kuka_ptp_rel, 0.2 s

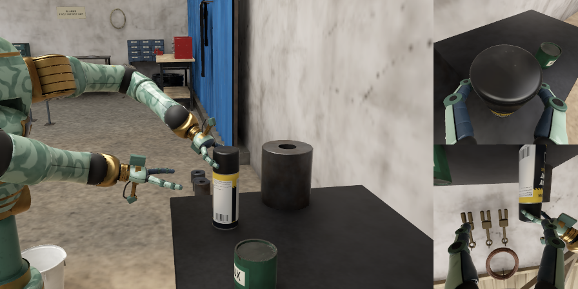R joints 81 -8 -116 99 -14 -57 19, 329 248 166, 60 77 -23, -79 62 0, 83, tips 0 -50 96, 0 49 97. L joints 107 108 -128 119 -150 19 -40, 357 398 169, 87 0 -50, 0 -100 0, 62, tips 0 36 97, 0 -37 97. Torso joints 553. Camera 888 -336 478, -58 76 -28, 80 60 -1

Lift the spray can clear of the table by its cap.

R: PTP_REL {A1 0.00, A2 -0.01, A3 0.01, A4 -0.07, A5 0.02, A6 0.05, A7 0.00}
L: PTP_REL {A1 0.61, A2 -0.43, A3 -0.82, A4 -0.44, A5 -0.67, A6 -0.12, A7 0.72}
L: GRIP(46.9)
L: SET_thumb({thumb_x 0.0, thumb_y 2.9, thumb_z 0.9})
L: SET_index({index_x 0.0, index_y 2.2, index_z -0.3})
